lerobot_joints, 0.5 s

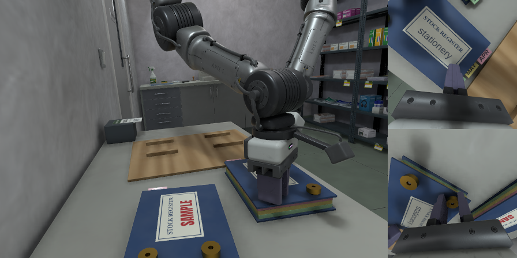R joints 20 -7 11 50 -10 -69 159, 489 -214 899, 0 0 -100, 28 -96 0, 24. L joints 52 1 -135 59 31 -1 -143, 373 -68 903, 5 -59 -81, -100 -9 0, 0. Torso joints 700. Base. Camera 725 -538 1119, -80 55 -25, 58 81 -7
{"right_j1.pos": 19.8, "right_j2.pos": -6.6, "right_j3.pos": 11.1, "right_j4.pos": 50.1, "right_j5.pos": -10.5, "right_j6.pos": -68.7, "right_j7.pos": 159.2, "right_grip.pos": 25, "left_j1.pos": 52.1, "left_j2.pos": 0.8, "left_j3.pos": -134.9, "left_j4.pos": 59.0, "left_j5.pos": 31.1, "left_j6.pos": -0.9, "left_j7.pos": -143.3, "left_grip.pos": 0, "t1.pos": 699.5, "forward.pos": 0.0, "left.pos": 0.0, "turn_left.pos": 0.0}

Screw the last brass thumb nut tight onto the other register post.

{"right_j1.pos": 17.5, "right_j2.pos": -7.7, "right_j3.pos": 10.9, "right_j4.pos": 58.0, "right_j5.pos": -10.6, "right_j6.pos": -74.4, "right_j7.pos": 157.6, "right_grip.pos": 42, "left_j1.pos": 52.6, "left_j2.pos": 1.7, "left_j3.pos": -134.2, "left_j4.pos": 60.9, "left_j5.pos": 30.6, "left_j6.pos": -2.2, "left_j7.pos": -143.4, "left_grip.pos": 1, "t1.pos": 699.2, "forward.pos": 0.1, "left.pos": -0.1, "turn_left.pos": 0.0}
